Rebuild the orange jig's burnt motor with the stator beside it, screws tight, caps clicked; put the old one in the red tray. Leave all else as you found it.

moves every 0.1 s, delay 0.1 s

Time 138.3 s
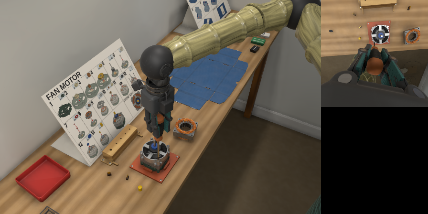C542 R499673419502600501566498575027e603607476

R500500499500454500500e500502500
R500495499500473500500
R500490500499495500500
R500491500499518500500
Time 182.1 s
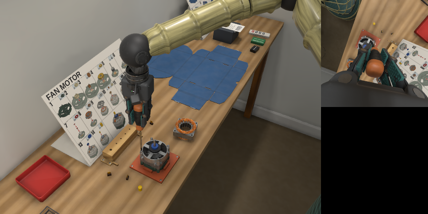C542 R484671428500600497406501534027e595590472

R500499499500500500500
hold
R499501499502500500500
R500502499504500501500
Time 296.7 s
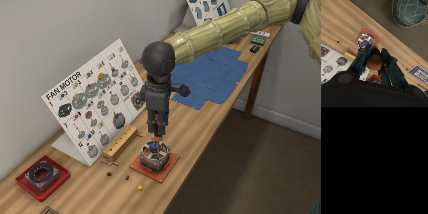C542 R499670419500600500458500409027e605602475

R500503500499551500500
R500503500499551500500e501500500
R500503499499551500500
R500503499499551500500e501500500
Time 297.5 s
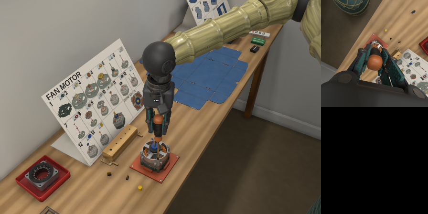C542 R499670419500600500403500526027e605601475

R500493499500477500500
R500498499500462500500e500501500
R500500500500454500500
R500500501500451500500e499504500
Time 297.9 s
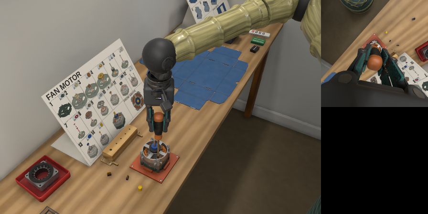C542 R499668419499600499401499487027e606600475

R500499500500449500500
R499500499501448500500e499504501
R499499499501448500500
R499500499500448500500e500504501
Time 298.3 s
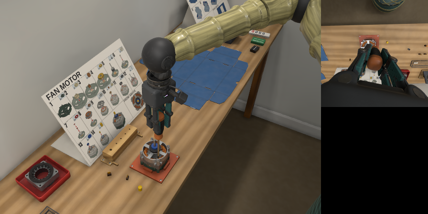C542 R499668419500600499438500421027e605602475

R500499499500448500500
R500500499500449500500e498503500
R500500499501449500500
R500500499501448500500e498503500
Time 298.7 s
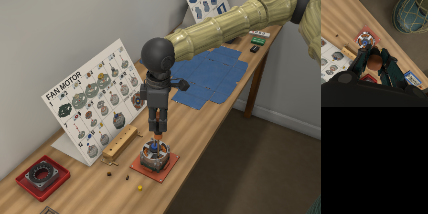C542 R499668419501600499512499401027e605603475

R500499499500448500500
R500499499500449500500e501504501
R499499499500449500500
R500500499500448500500e499503500
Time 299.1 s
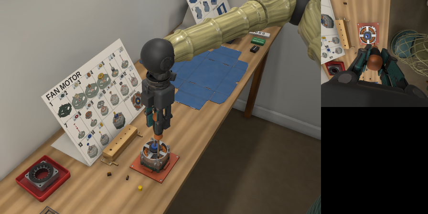C542 R499668419501600500578499438027e604604475

R500500499500448500500
R500500499500449501500e500504500
R500499499500448501500
R500500500501448500500e499503500
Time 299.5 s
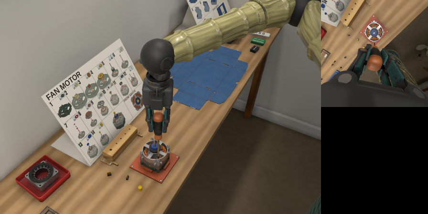C542 R498668419500600500599500511027e605605475

R500499500501448500500
R500500499500448500500e500503500
R501499499500449500500
R501500500500449500500e501503500
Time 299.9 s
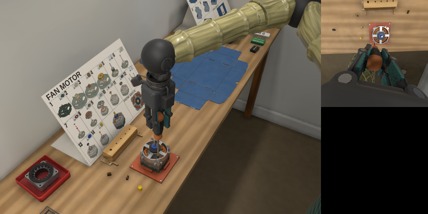C542 R499669419500600500563500578027e605606475

R500499500500458500500
R500500499500478500500
hold
hold
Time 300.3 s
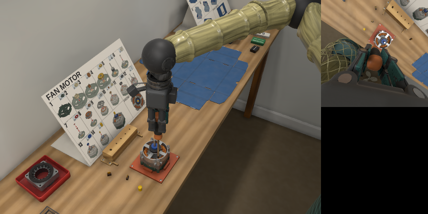C542 R499669419500600500520500598027e605606476

R500499499500500500500
R500500500
R499502500
R499505499
R500506499
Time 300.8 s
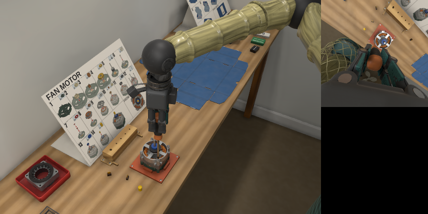C542 R499670419500600500520500598027e605606476

R500505499501509500500e500504501
R500503499500529500500e498504500
R500502500500544500500
R499502500499550500500e500499500
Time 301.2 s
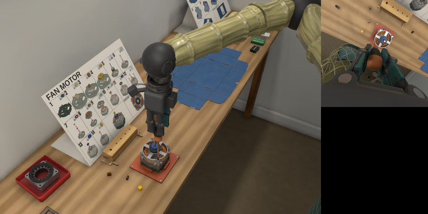C542 R499671419500600501554499584027e605607476

R499502500500551500500
R500502499500551500500e499500500
R500502500500551500500
R500502500500551500500e500499500
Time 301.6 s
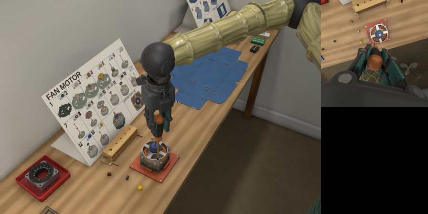C542 R498671419500600501597500523027e604606475

R500502500500550500500
R500502500500550500500e500500500
R500502500500551499500
R500502500499551499500e500498500
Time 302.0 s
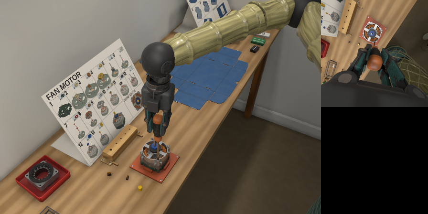C542 R498671419500600501587500451027e604605475

R500502500500551500500
R500502500500551500500e500500500
R500502500500551500500
R500502500499551500500e501500500
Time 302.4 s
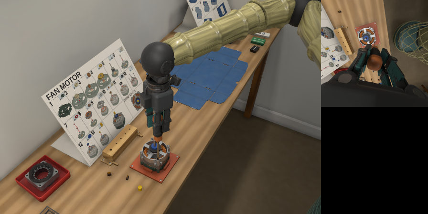C542 R498671419500600500529500404027e604604475

R500502500499551500500
R500502500500551500500e500500500
R500502500500551500500
R500502500500551500500e500501500
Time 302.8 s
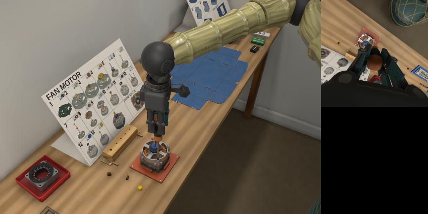C542 R498671419500600500455500411027e605603475

R500502500499551500500
R501502500499550500500
R501503499500551500500e501499500
R500503499500551500500
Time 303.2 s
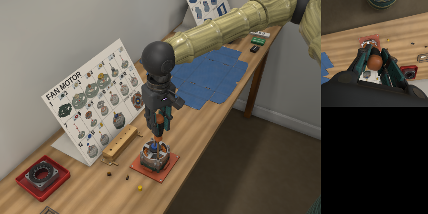C542 R499671419500600500406500466027e605602475

R500503500499551500500e501501500
R500501500499546500500
R500496499500528500500
R500491499500506500500
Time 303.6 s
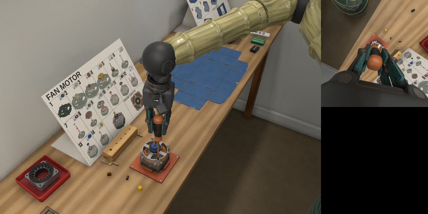C542 R499670420500600500404500526027e605601475

R500492499500483500500e501500500
R500497500500466500500e500502500
R500500500500455500500e499503500
R499499500500450500500
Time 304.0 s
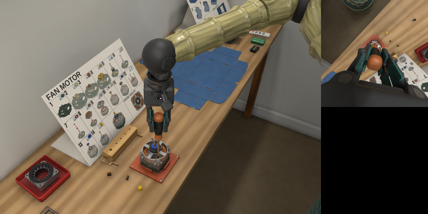C542 R499668420500600499402500483027e605602475

R499499499500449500500e498503500
R499499499500449500500
R500500500501449500500e498504500
R500500500501448500500
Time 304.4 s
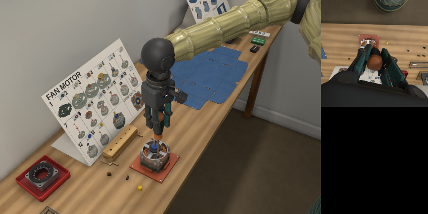C542 R498668420500600500442500419027e605603475

R500500499500449500500e499503500
R499499499500448500500
R500499499500448500500e498504500
R500499499501449500500
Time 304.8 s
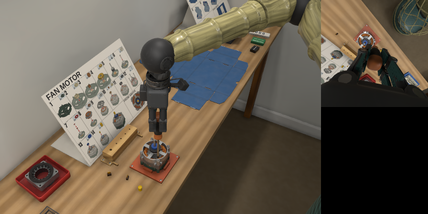C542 R498668419501600499516499401027e605604475

R500500499501449500500e498503500
R500500499500448500500
R500500499500448499500e498503500
R500499499500448500500
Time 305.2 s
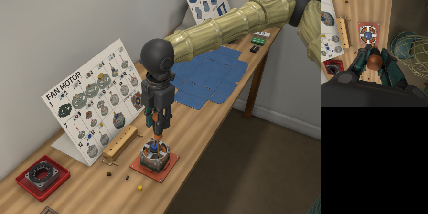C542 R498668419501600500581499441027e604605475

R500500499500449500500e499504500
R500499499500449500500
R500500500500448500500e500503500
R500500500500449500500
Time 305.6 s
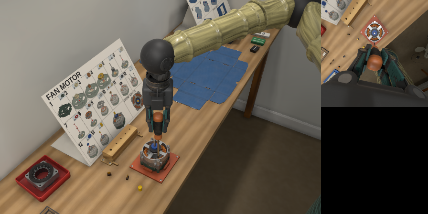C542 R498668419501600500599499516027e604606475

R500500499500449500500e502503501
R500499499500449500500
R501499499500449500500e500504500
R500499499500449500500
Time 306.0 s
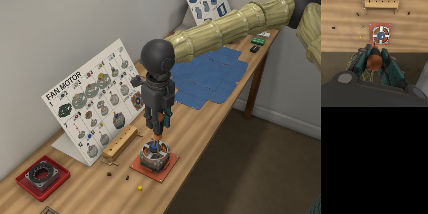C542 R499668419500600500560499580027e604607476

R500500500500454500500
R500500500500472500500
hold
R500499499500499500500
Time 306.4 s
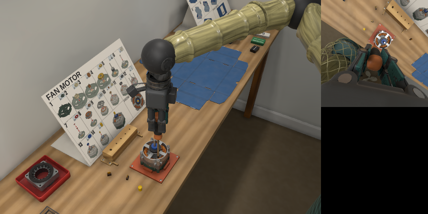C542 R499669419500600500520500598027e605607476

R500499499e499504500
hold
hold
R500502499
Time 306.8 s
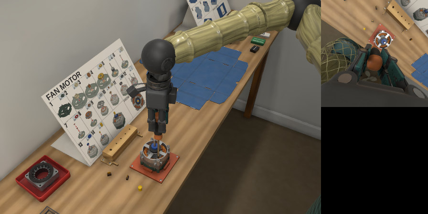C542 R499669419500600500520500598027e605608476

R500505499
R500506499
R500506500500503500500
R501504499500520500500
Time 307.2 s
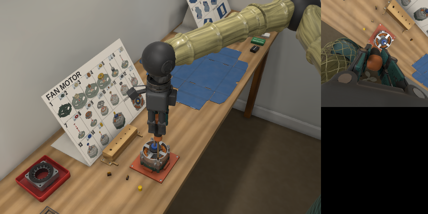C542 R499671419500600500521500598027e605608476

R500503499500540500500e499501500
R500503499500549500500
R500503500500550500500e497500499
R500503500500551500500
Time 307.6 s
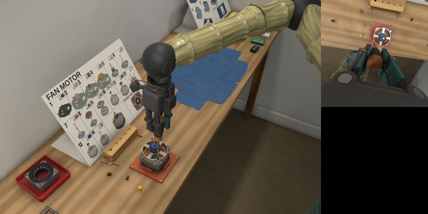C542 R499671419500600501577500564027e605608476

R500503500499551500500e498500499
R500503500500551499500
R500503500500550499500e498500500
R500503500500551499500
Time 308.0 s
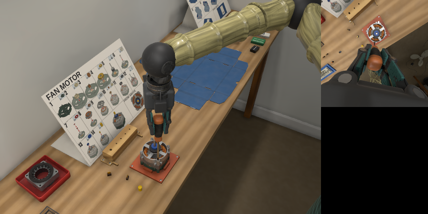C542 R499671419500600501600500494027e604607476

R500503500500552500500e499500500
R500503500500551500500
R500503500499551500500e499499499
R500503500499551500500
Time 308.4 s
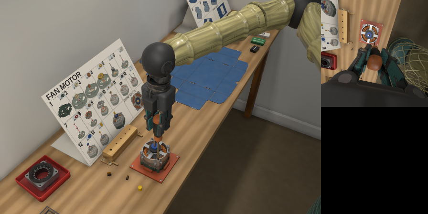C542 R499671419500600500568500427027e604606475

R500503500499551500500e501500500
R500503500499551500500
R500503500499551500500e501500500
R500503499500552500500e499502500
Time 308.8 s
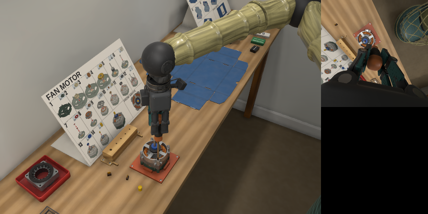C542 R499671419500600500500500400027e605605475

R500503499500552500500
R500503500499552500500e501500500
R500503500499553500500
R501503500499553500500e502500500
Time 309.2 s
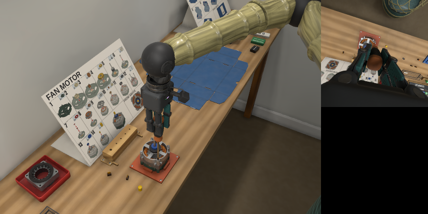C542 R499671419500600500432500427027e604604475

R501503500499550500500
R500503500499532500500
R500503500500514500500
hold
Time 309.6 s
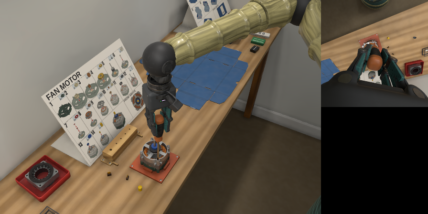C542 R499671419500600500407500463027e605603475

hold
R500502500500496500500e501504501
R500501500500490499500e500504501
R500496500500492499500
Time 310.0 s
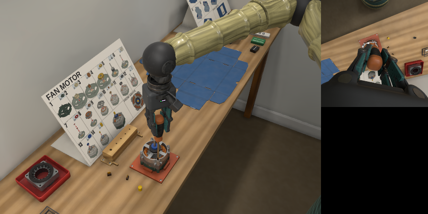C542 R499671419500600500410500457027e605604475

R500491499500496500500
R500489499500493500500
R500491500500486500500
R501495502500476500500
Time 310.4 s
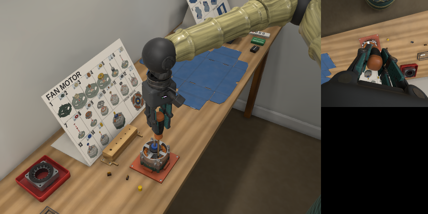C542 R499667419500600500416500446027e605603475

R502498504500466500500e505503501
R504499506501459500500e506505501
R505499507501454500500e508504501
R504499507501451500500e508505501
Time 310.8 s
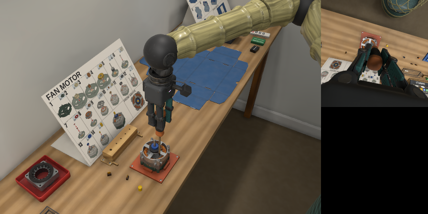C542 R500667422500600500461500408027e608604475

R504499507501451499500e507503501
R505500507501451499500e508503501
R505500507500451500500e508503500
R505500507500450500500e508503500
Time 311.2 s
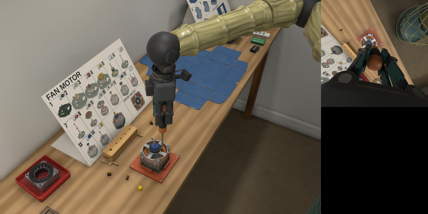C542 R502667425500600500534500406027e612606476

R504499507500450500500e507503500
R504499507501451500500e506505500
R505500507501451500500e507505500
R505500507500450500500e509502500
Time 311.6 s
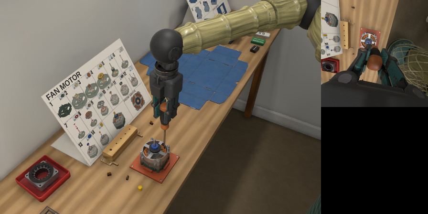C542 R504667429500600501589500454027e615607476

R505499507500450499500e507502500
R505499507501451499500e507502500
R504499506501455500500e508502500
R504499505500460500500e507503500
